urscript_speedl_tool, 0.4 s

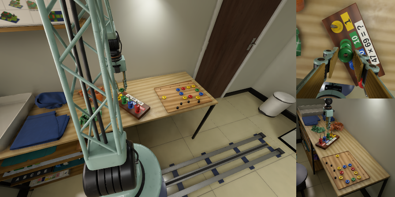R -210 532 668, 0 100 0, 95 0 30, 39. Base. Head -108 44. Camera 727, 0 69 72, 100 0 0

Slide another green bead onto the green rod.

speedl(in_tool([0.000, 0.000, 0.060, 0.00, 0.00, 0.00]), a=5)
rq_move(213)
set_base([0.000, 0.000, 0.000])
set_head([0.00, 0.00])
